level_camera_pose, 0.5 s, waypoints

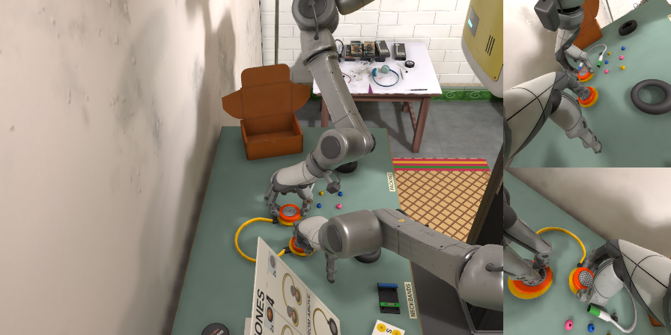R 42 858 795, 0 100 0, -98 0 21, 45, tips 14 21 134, 26 82 135, 7 82 135, -11 47 60. L 94 848 649, -3 100 3, 47 4 -88, 104, tips 9 10 133, 26 -112 135, 6 -113 135, -11 -44 71. Camera 887, -4 67 75, 100 6 0
R510714449500600500402500521045t500500500i500500500m500500500r500500500 L523712412497600503547504412104t500500500i500500500m500500500r500500500

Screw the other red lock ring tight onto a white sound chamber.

R510714448500600500402500518047t500499500i500501500m500501500r500499501 L524714412500600500547500412091i499500500m502509502
